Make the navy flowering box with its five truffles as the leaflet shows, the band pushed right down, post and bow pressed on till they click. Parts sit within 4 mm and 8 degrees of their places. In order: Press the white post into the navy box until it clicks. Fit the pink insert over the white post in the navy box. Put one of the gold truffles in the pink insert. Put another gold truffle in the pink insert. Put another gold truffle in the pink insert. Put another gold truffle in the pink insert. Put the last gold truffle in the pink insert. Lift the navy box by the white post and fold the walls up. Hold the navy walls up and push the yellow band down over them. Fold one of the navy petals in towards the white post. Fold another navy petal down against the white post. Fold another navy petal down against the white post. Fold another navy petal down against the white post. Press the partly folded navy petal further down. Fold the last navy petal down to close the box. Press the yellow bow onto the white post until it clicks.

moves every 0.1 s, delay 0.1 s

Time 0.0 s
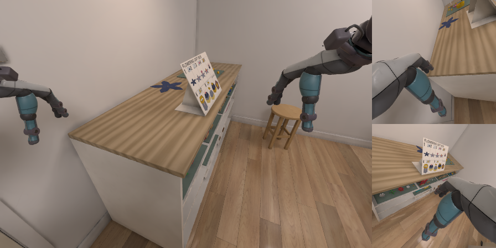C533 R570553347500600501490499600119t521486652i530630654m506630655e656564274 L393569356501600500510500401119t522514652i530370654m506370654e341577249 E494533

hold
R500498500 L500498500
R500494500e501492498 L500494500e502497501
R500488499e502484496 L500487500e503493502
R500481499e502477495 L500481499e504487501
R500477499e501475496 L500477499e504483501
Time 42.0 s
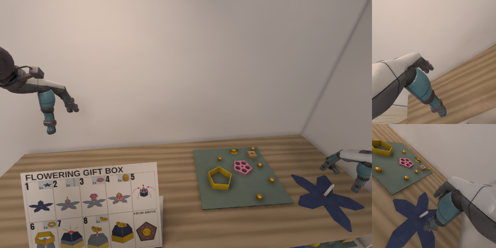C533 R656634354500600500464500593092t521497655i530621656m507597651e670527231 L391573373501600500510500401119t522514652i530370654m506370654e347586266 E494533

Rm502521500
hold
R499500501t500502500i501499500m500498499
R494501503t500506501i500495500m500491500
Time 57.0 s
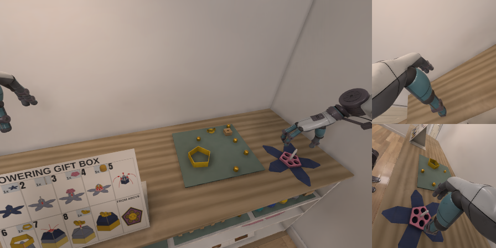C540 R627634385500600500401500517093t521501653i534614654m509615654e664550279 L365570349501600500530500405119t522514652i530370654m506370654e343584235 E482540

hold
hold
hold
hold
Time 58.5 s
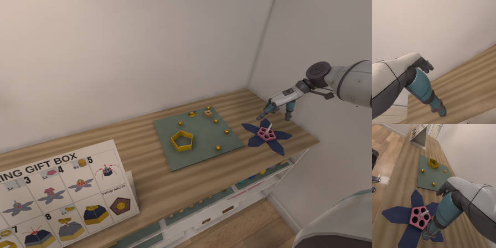C544 R610633398500600500400500506084t521487652i522628653m508554599e658549297 L353569335501600501540500408119t522514652i530370654m506370654e343583220 E476544

R499500500
R496498500
R492496500t500506501i500499500
R480497500500499500500t500510501i500496501
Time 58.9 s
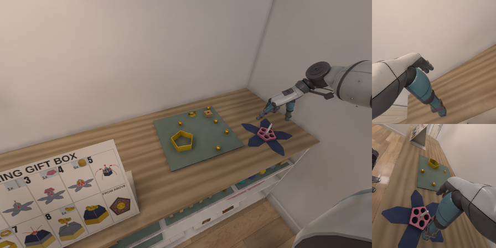C544 R610633398500600500400500506085t521487652i521630653m508554593e658549297 L353569335501600500540500408119t522514652i530370654m506370654e343583220 E476544

R467499500t500512501i500493502
R451504501500498500500t500511500i500491501
R441507501t500511500i500489501e489532513
R434512500500498500500t500511500i500489500
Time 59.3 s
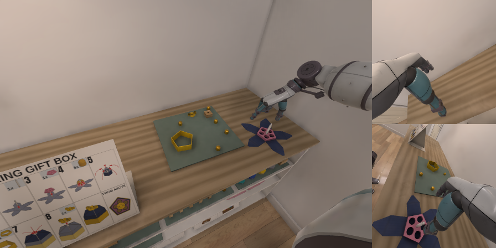C544 R598632399500600500400500505068t521499653i521622655m508554593e657555298 L353569335501600500540500408119t522514652i530370654m506370654e343583220 E476544

R433511501t500511500i500490500
R435514500500498500500t500511500i500489500
R440516500501498500500t500511500i500489500
R452519500t500511500i500489500
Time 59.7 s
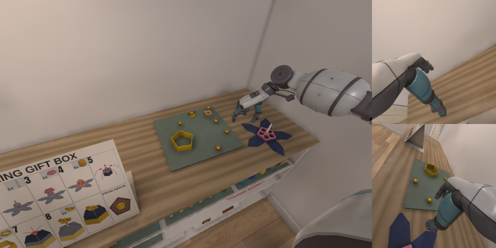C544 R574637399500600499400500503051t521511653i521610655m508554593e649571305 L353569335501600500540500408119t522514652i530370654m506370654e343583220 E476544

R466521500t500509500i500489500
R481519500500499501500t500508500i500489500
R492514500t500508500i501489500e496506502
R498508500t500498500i500499500
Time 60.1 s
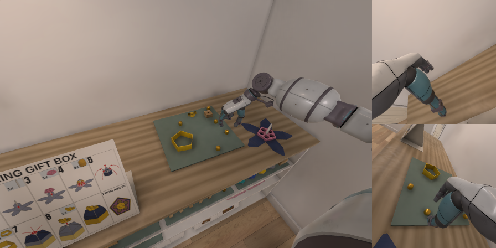C544 R556645399501600500400501501030t521524653i521594655m508554593e642582310 L353569335501600500540500408119t522514652i530370654m506370654e344583219 E476544

Rt500503499i500495499m500500499
Rt500499500i500498500m500501500
Rt500503500i500496500m500501500
Rt500503501i500497501m500500501
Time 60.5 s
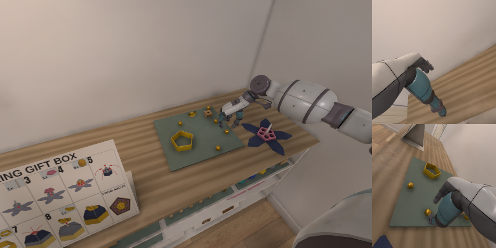C544 R555647399500600500400500500023t521527653i522588654m509554592e642582310 L353569335501600501540500408119t522514652i530370654m506370654e343583220 E476544

Rt500504500
Rt500505499i501495499m500500499
Rt500501500i500497500m500500499
R500503500t500503500i500497500
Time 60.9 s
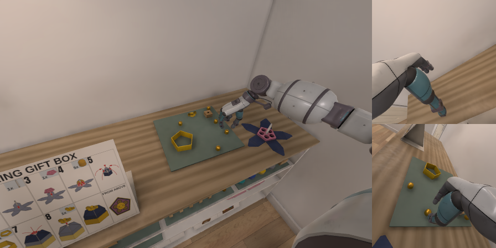C544 R555647399500600500400500500018t521531653i522585655m509554593e642582310 L353569335501600501540500408119t522514652i530370654m506370654e343583220 E476544

R500506500t500501500i500498500
R500512500t500499500i500499500m500500501
R500516500t500502500i500499500
R499517500t500503500i501496500
